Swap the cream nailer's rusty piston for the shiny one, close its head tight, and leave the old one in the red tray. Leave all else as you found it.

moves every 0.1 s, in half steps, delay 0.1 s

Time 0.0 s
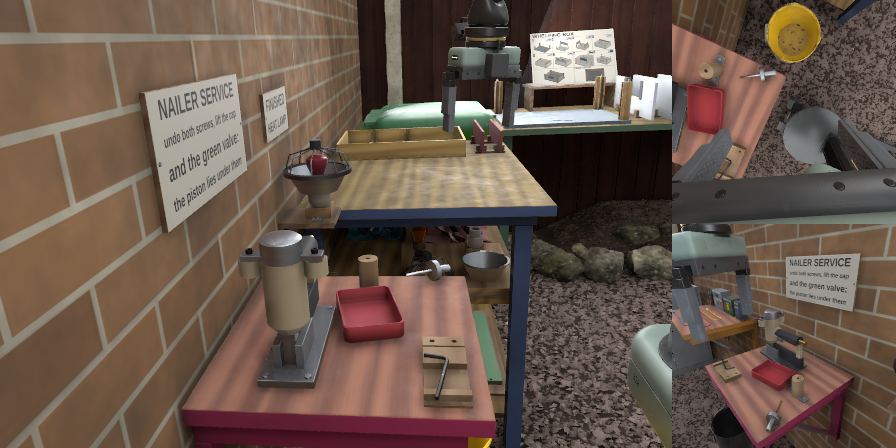C518 R559538485495600503593504536110e635472430

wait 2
R498500496500504500500
R495498491499508503500
R494496485497514504500
R492496481497520504500e500496487
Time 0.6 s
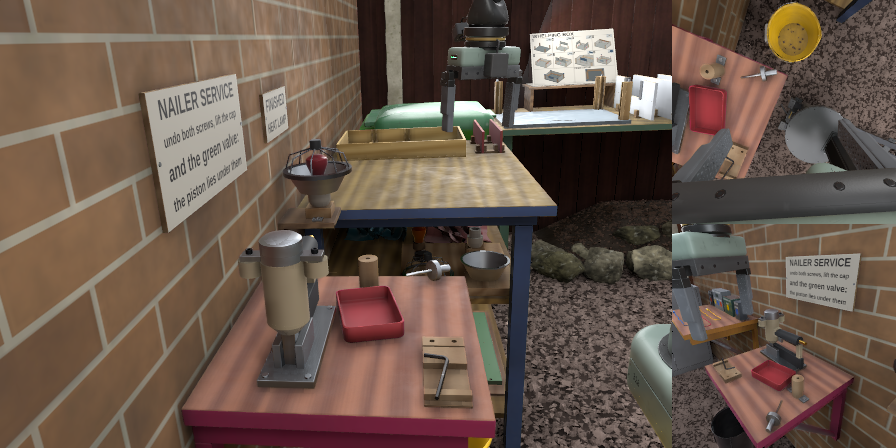C518 R559538484493600502595506531110e634472428

R487494475497526504500e499494485
R487494471496530505500e498492479
R484496465494536506500e495492473
R481498460493542504500e491492471
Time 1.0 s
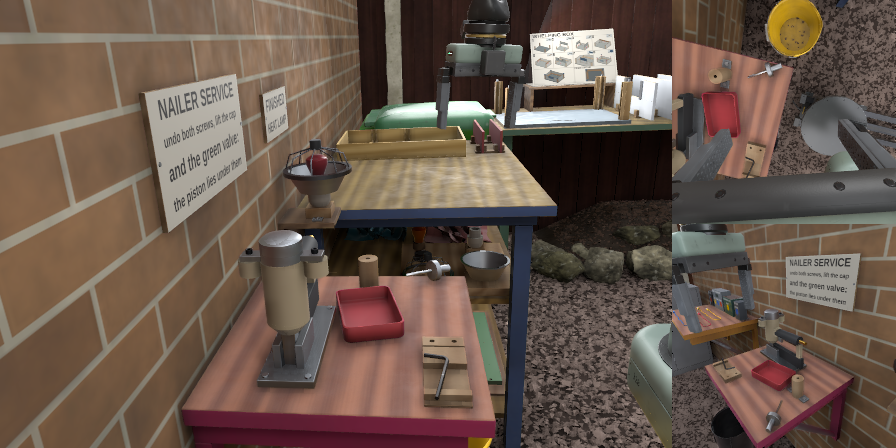C518 R555536477490599501599510506110e634470423

R477500456491546505500
R475504452489550506500
R476510450488554504500
R473514449485558501500e477490465
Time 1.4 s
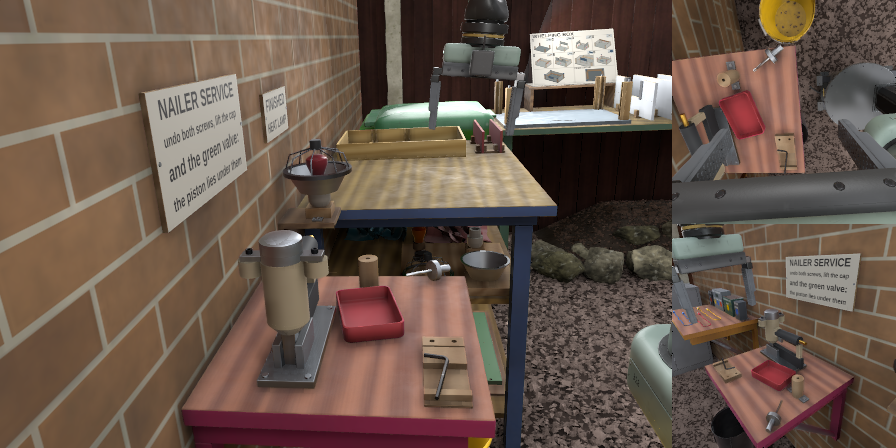C518 R551537468487599499595512473110e631468416

R472520447482562500500e470490464
R469526446481566499500e469492467
R471532445480570497500e466494470
R469538446478572493500e463494472
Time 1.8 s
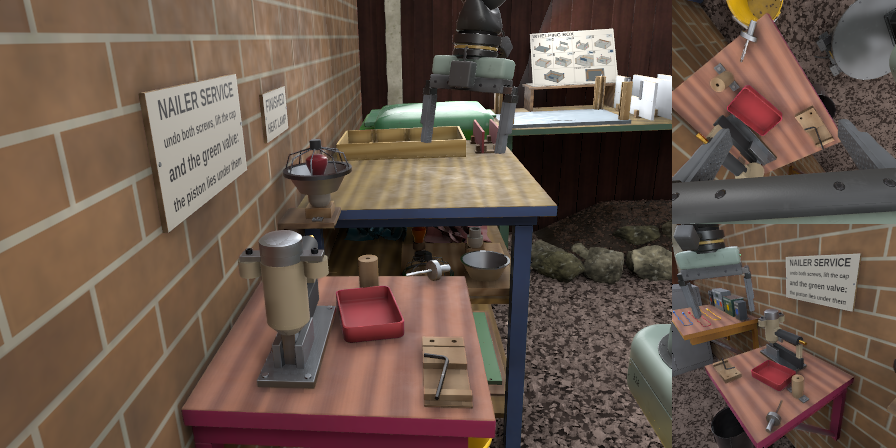C518 R544542456485599492571505430110e624466408

R473542449477574492500e461496478
R474548451476576490500e460498480
R476552451473578487500e457498487
R477556453472580485500e455500492
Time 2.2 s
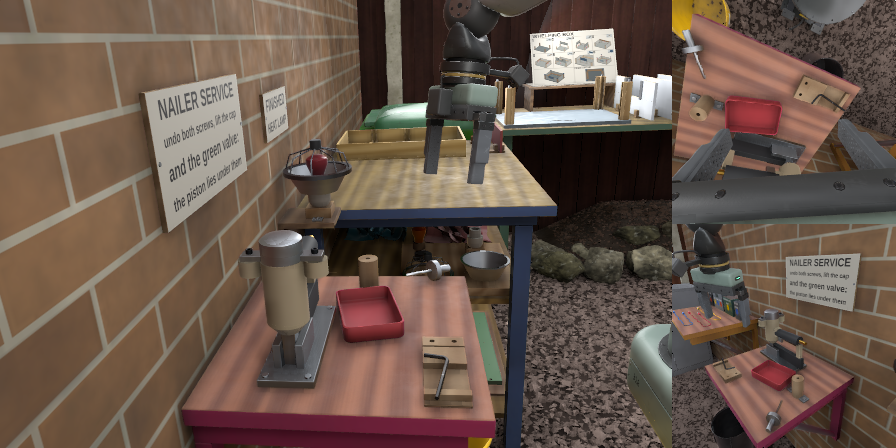C518 R538552445485598484520487403110e615466404

R481558456473580483500
R486558457473578478500
R487556459473576478500e458506506
R489554463472576477500e464506512
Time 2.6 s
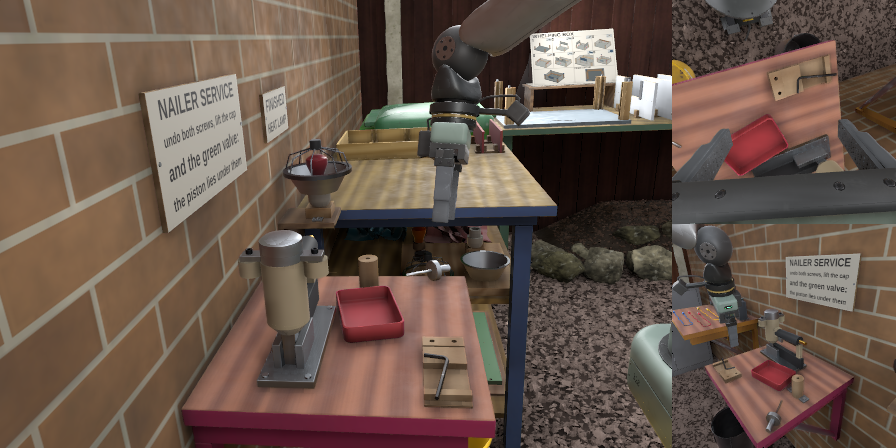C518 R534565435486595472459469415110e605466404

R494554467472574477500e465506516
R493550465473570476500e466508518
R497546468474566473500e469508519
R498542471475562475500e472508519
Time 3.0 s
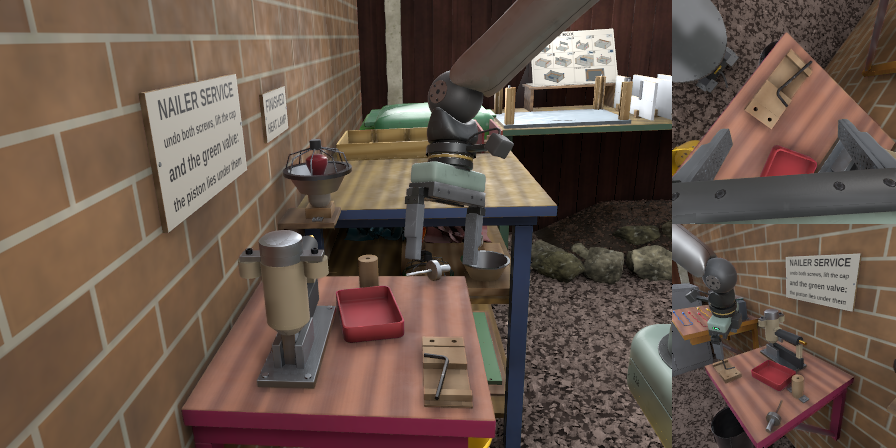C518 R532577427485591460415468458110e597468408

R498538474478558475500e477508521
R499532476478552475500e482508521
R500528479480548479500e483508520
R501524481483542480500e487506518
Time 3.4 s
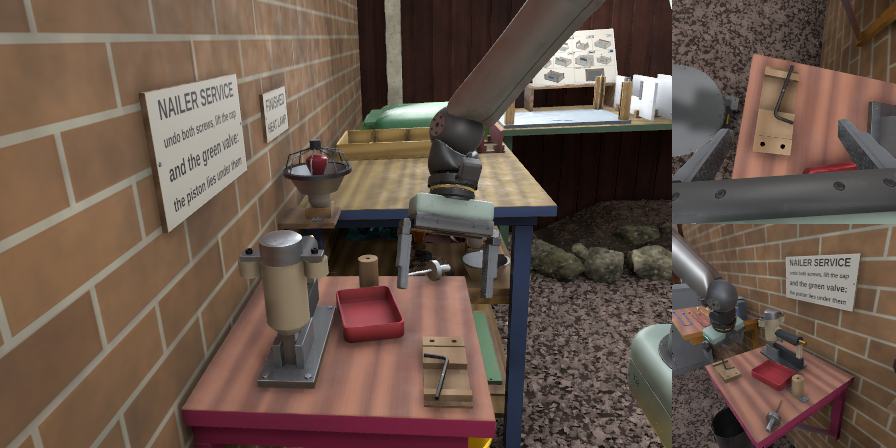C518 R532586421482585451402484508110e593470413

R501518484484534483500e489506517
R500514487488528486500e491504514
R502512490492522489500e494504510
R501508493494514492500e496504509
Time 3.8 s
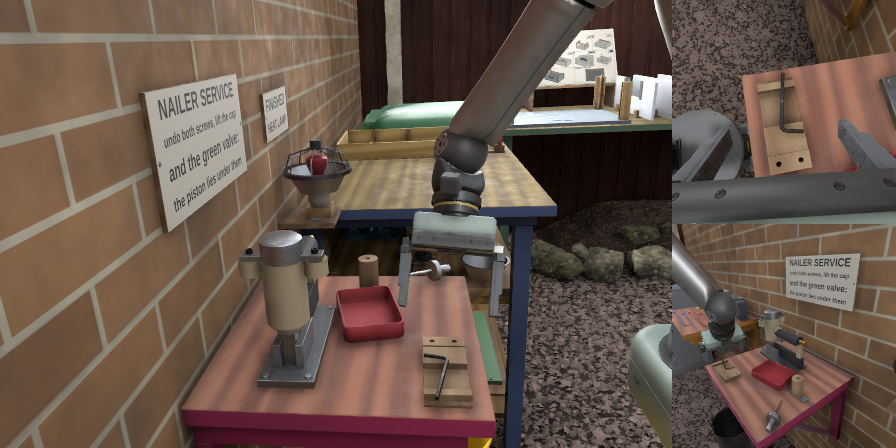C518 R532589418481583447405496529110e591471416

R501504497495508496500
hold
hold
hold
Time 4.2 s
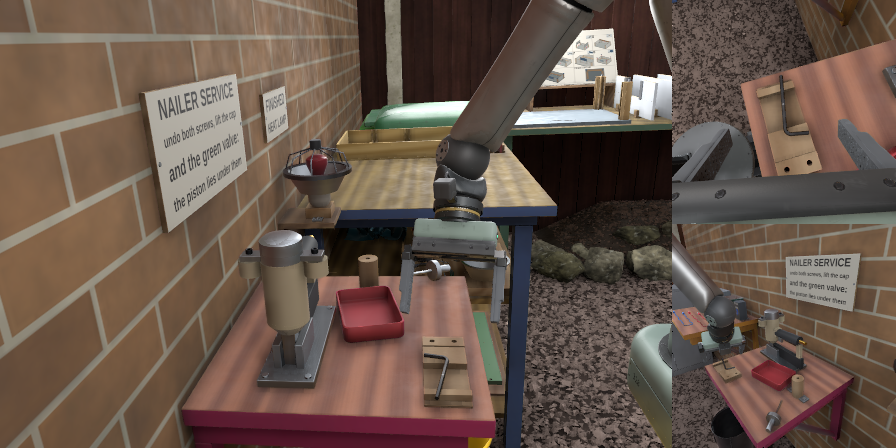C518 R532590417480582446406500535110e591471416

R496506493495500503460
R494514485487500505460
R491526475481500508460
R489536467480500509460
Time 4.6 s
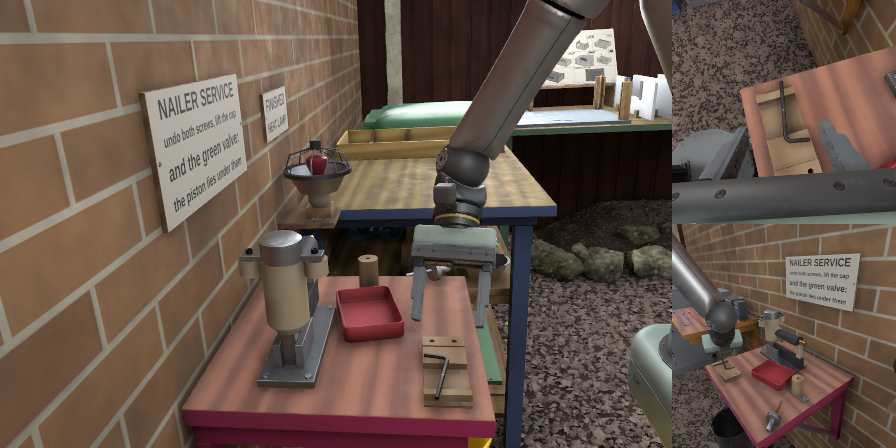C518 R531593414477576439406500535065e586473420

R487542459485500506465
R486544460492500502500
R488536465
R491526475
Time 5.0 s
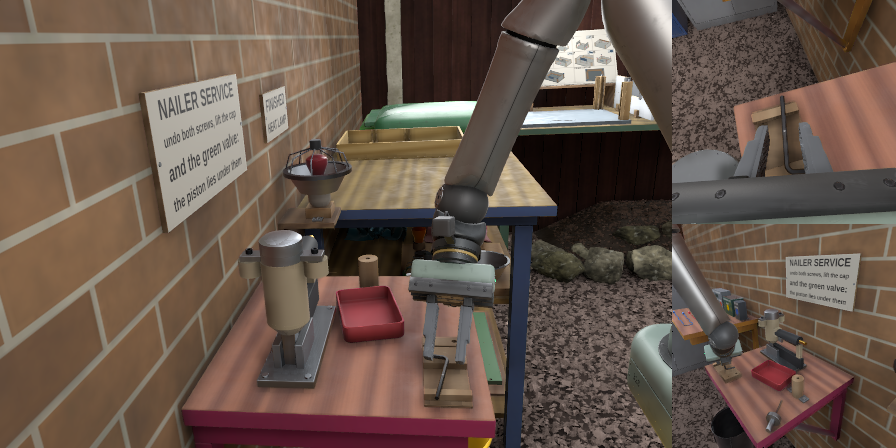C518 R528602406476571434406500535030e577479426

R494518480
R495514487
hold
hold
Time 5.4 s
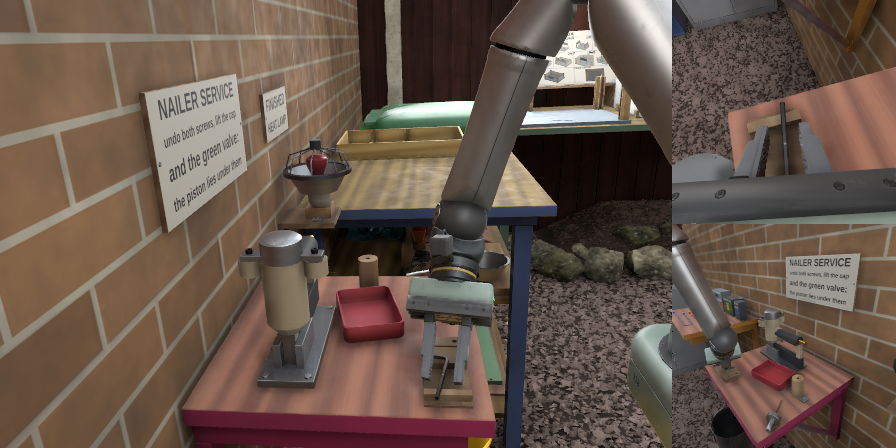C518 R527605403476571434406500535030e575480427

R500500500500500500470
hold
hold
hold
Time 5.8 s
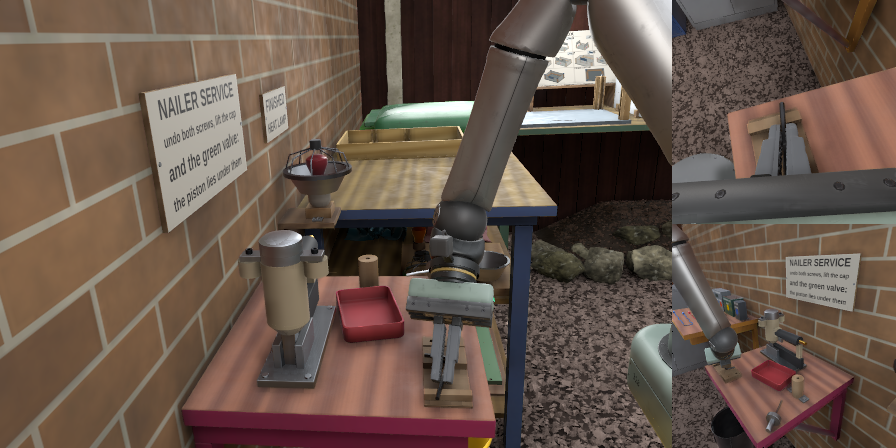C518 R527605403476571434406500535004e575481427

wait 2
R501490502503500501500
R501478506508500498500
R506474515528498492500
R510476524547494486500
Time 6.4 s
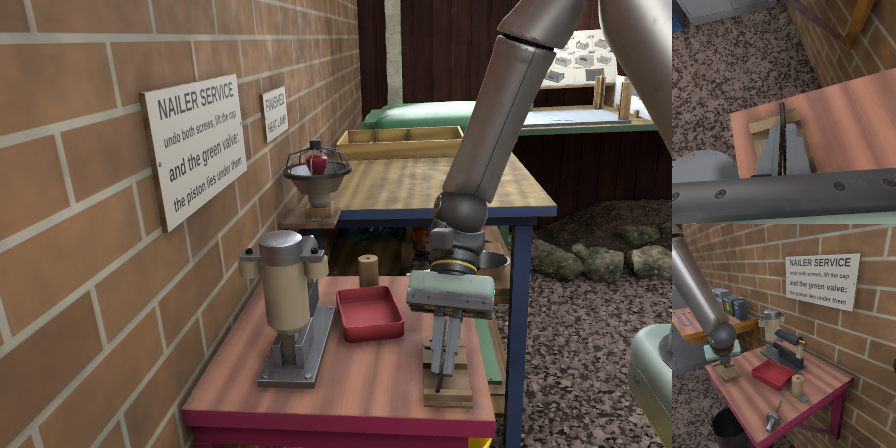C518 R528601404478578441406499534004e580476421

R516476530559494483500
R515478537564496480500
R513478538567496481500
R512480539567496481500
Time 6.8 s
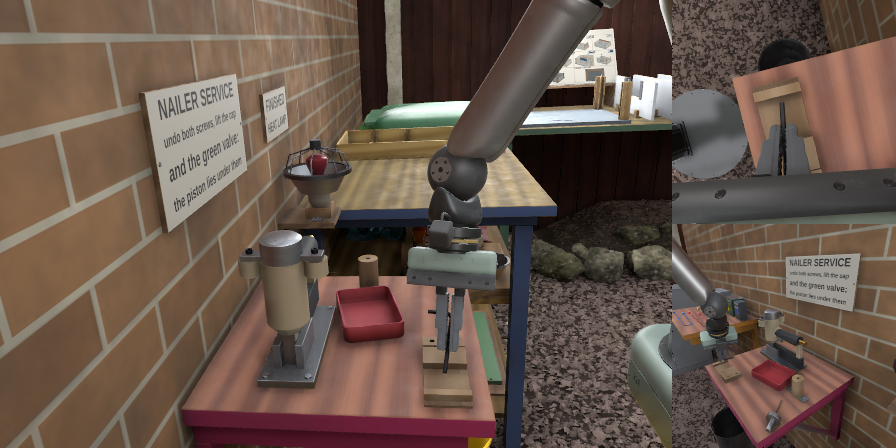C518 R531596412492598482404498529004e591469405

R514482540567496481500
R515486542570496479500
R515488546576496478500
R515492546576496478500
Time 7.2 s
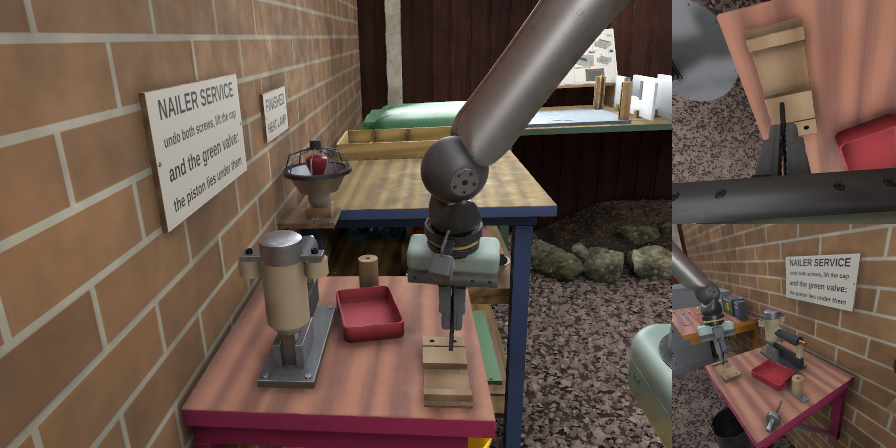C518 R535593421508594534403499525004e589470395

R511498537569498481500
R507504526553498485500
R506508515533498489500
R504508507516500496500
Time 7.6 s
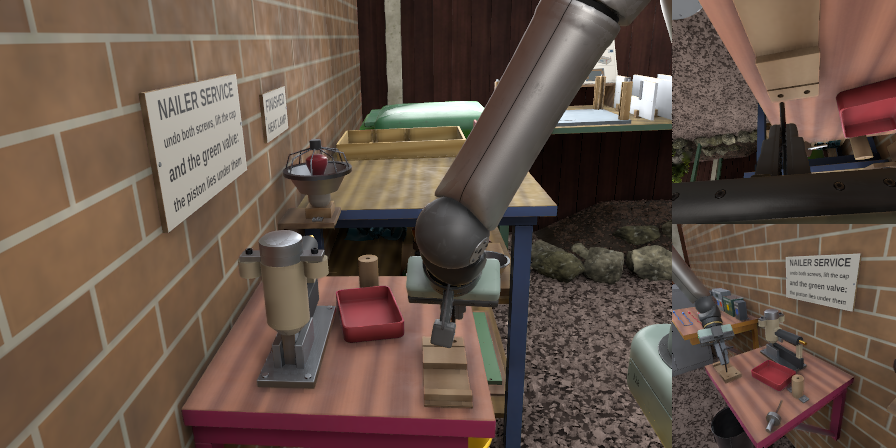C518 R536593427516572567403500523004e577475385

R501506502506500499500
hold
hold
hold
R500504500
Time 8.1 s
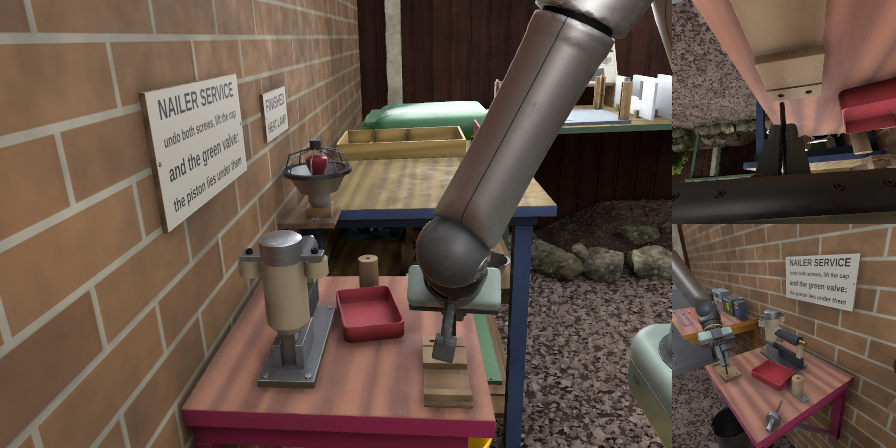C518 R536594427516570569403499523004e575476384

R501510502
R501512502
R500510500499500498500
R499510498
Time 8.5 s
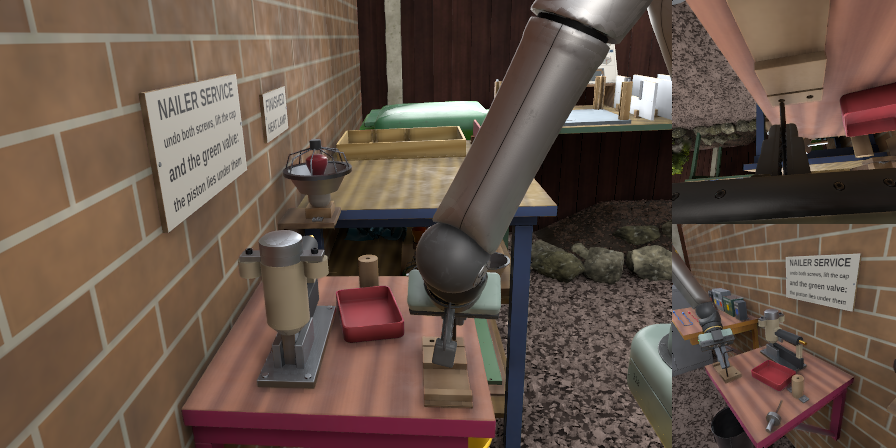C518 R537596427517570569403500523004e573478383

R500512500
R500512500
R500512500
R500510500
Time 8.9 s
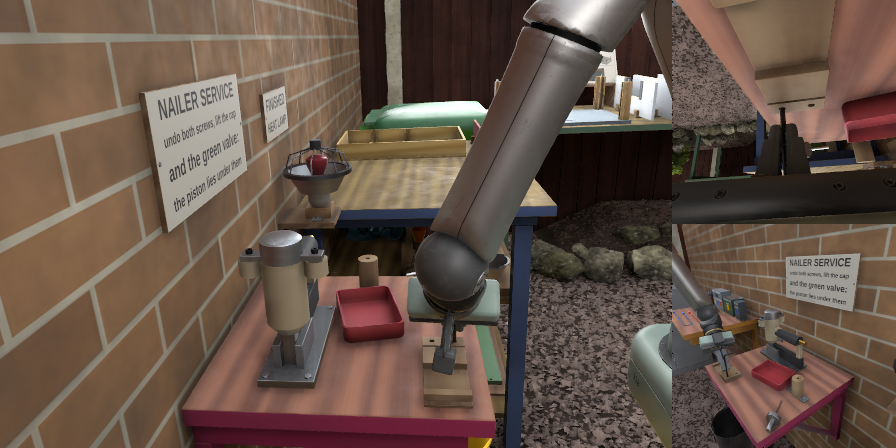C518 R537599427517570569403500523004e571479382

R500510500
R500512500
R500512500
hold
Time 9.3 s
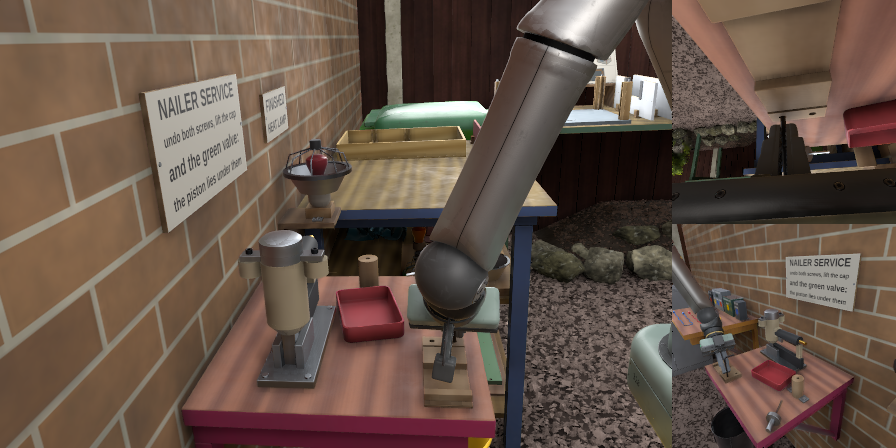C518 R537601427517570569403500523004e569480381

hold
R500500500
hold
R500500500500500500532
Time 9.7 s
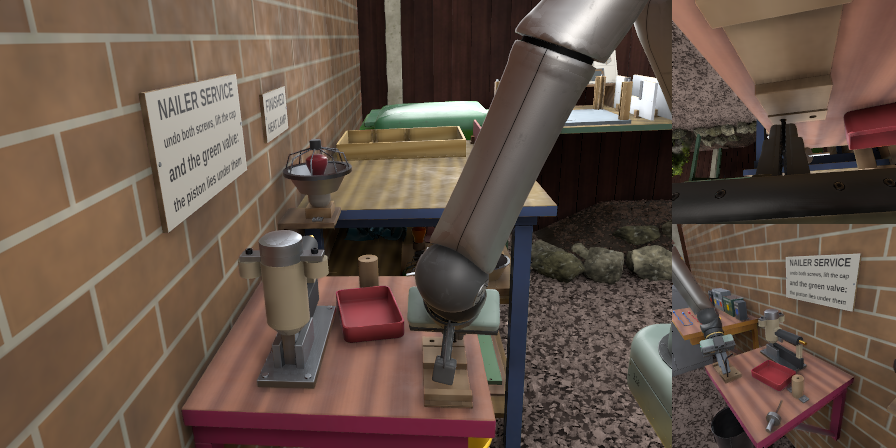C518 R537602427517570569403500523007e569480381

hold
hold
hold
hold
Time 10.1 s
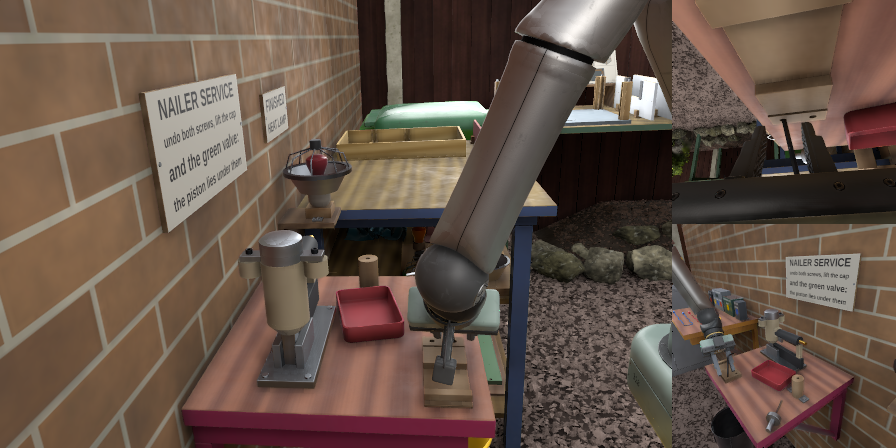C518 R537602427517570569403500523035e569480381

R498490492
R495478482496498497500
R492466477482484487500
R491458478465466476500
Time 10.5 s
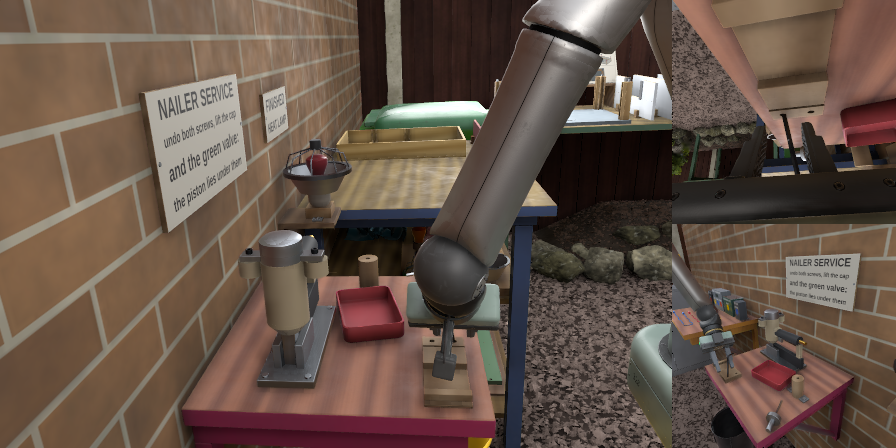C518 R535597424516574565402506518035e574477384

R493452486456452469500
R491452491454442465500
R491456496453438466500
R490464503452438469500
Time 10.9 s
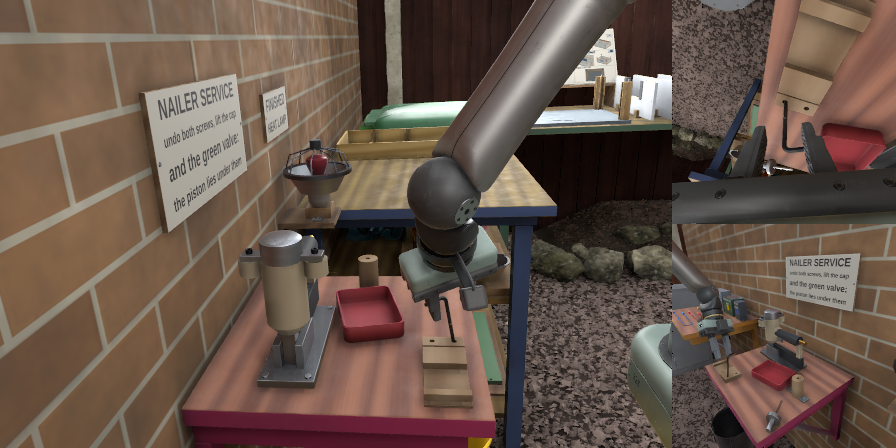C518 R534587421514589543408528471035e589470395

R491470509450436474500
R491478514451434481500
R491486518451432485500
R492496520455432488500
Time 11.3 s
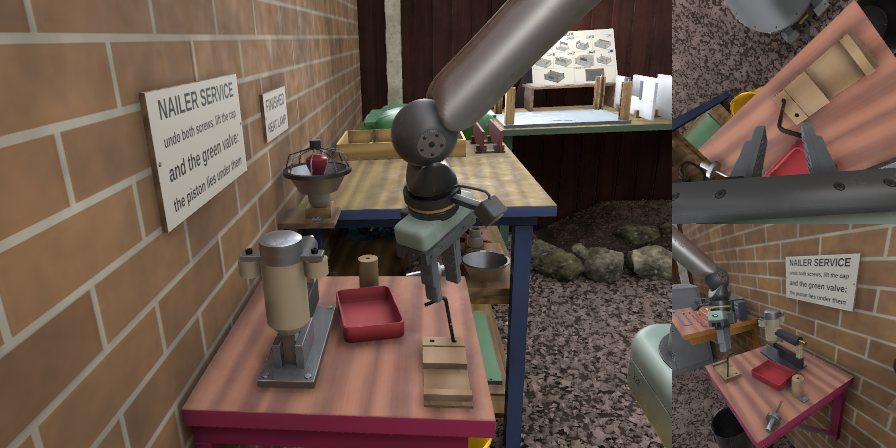C518 R532582424515598514440520423035e593469401

R496504522460434492500
R498510517469446496500
R499514512481468499500
R501512506491484500500
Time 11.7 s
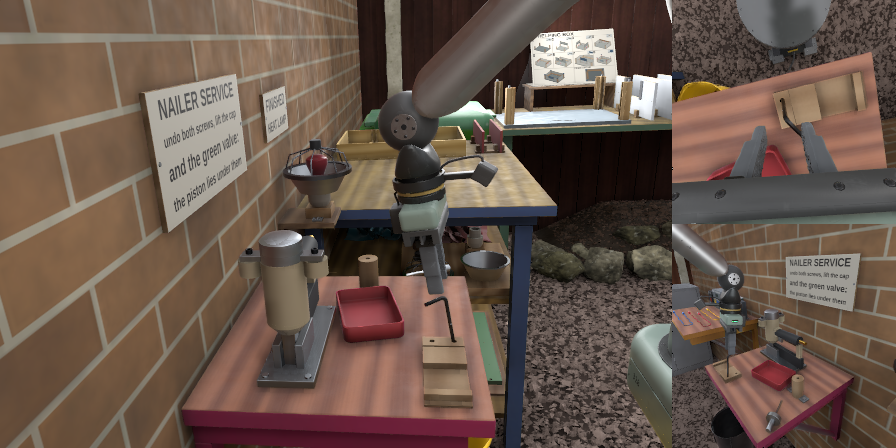C518 R531583428516599497474501403035e589470406

hold
hold
R500500500
hold
R499498498500496500500
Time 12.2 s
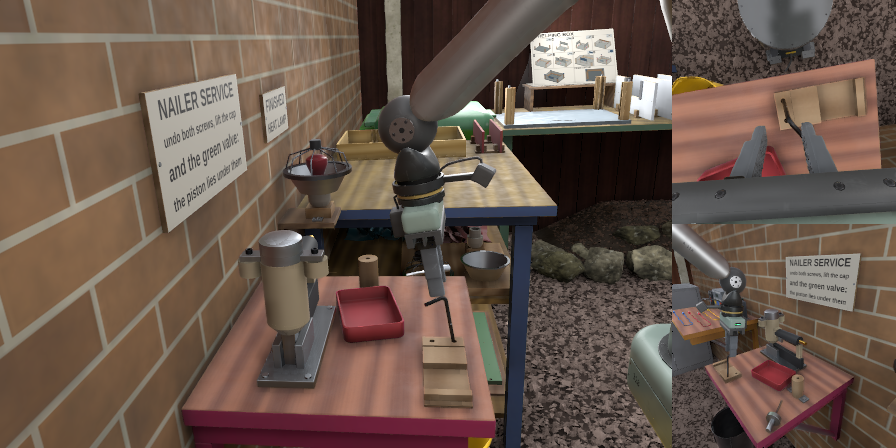C518 R531584428516599496477500403035e589470407

R500496496500486500500
R498494492500472500500
R499494489500456500500
R501496488500446500500
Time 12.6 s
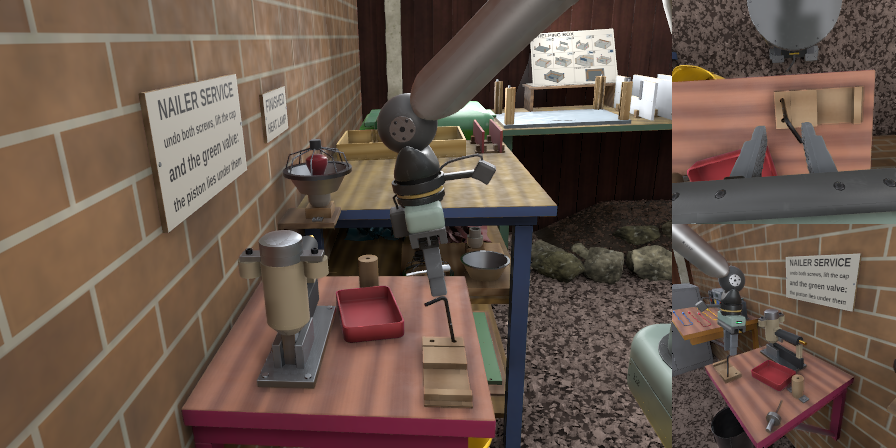C518 R531583427516599499498499400035e590470406

R502502490500446500500
R500506496500456500500
R500508500500470500500
R502506499499484498500
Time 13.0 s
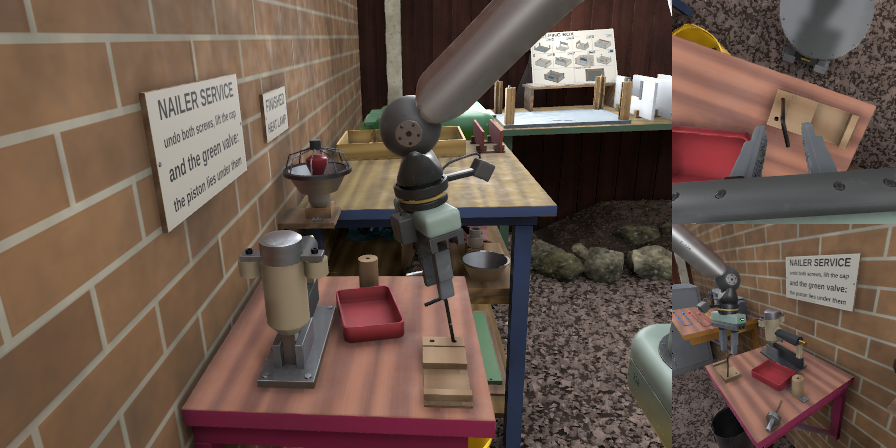C518 R531584426516599505531499405035e590470405

R502502499
R500500500500500500500
hold
hold
R501510502500498500500
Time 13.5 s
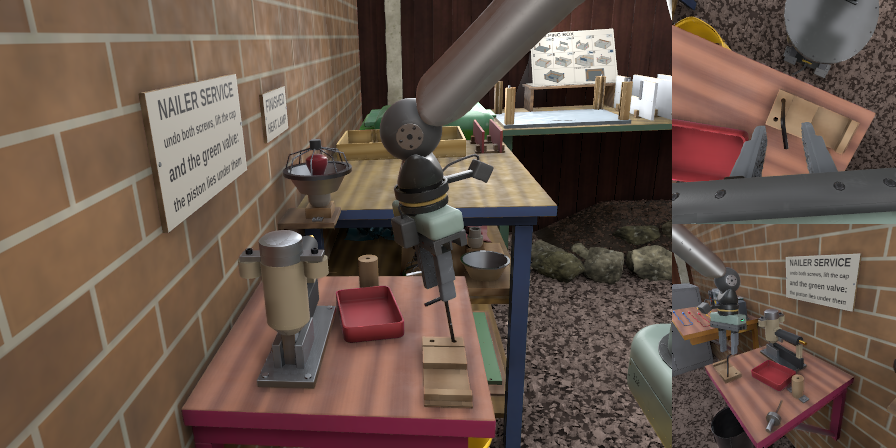C518 R531584425516599505534499406035e590470405

R504522503
R506536503497496499500
R508544502
R507542501500498500500
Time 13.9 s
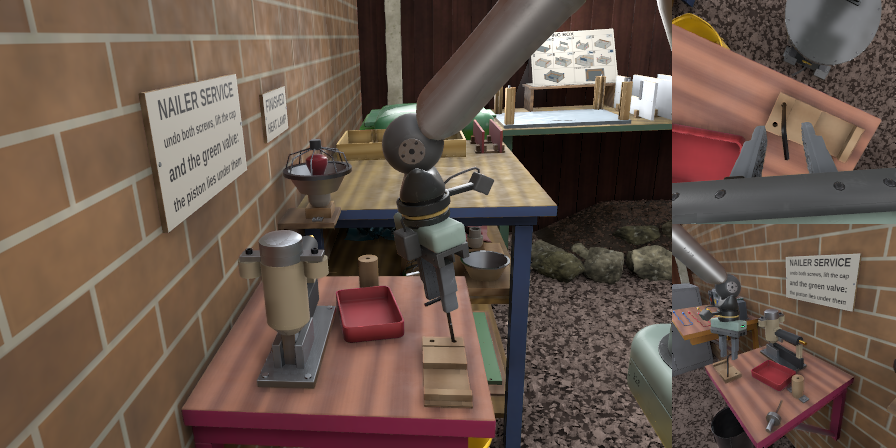C518 R532591426517599504536498407035e586471407

R504534500
R504524500
R504516500
R503508501
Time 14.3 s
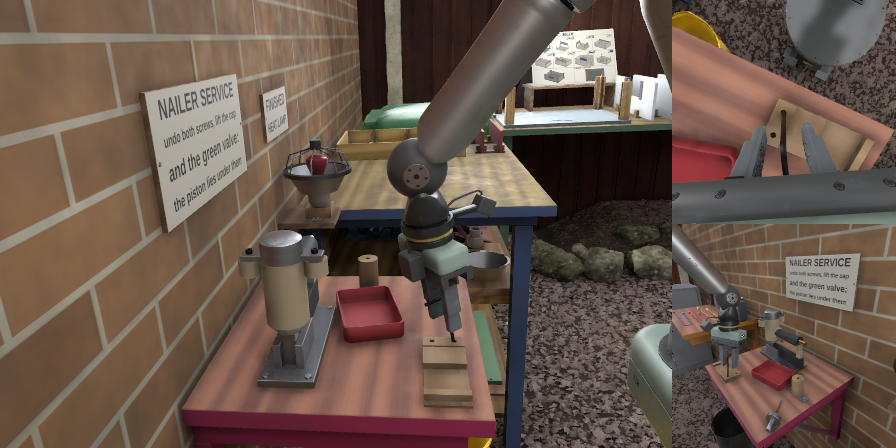C518 R533597426516599504536498407035e583472408

hold
hold
R500500500500500500465
hold
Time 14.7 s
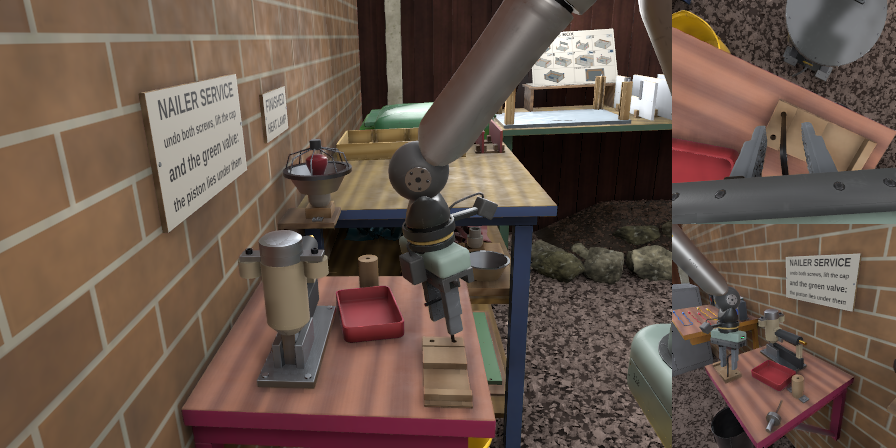C518 R534598426516599504536498407033e582473408

hold
hold
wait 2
R497486499
R493470499500502500500
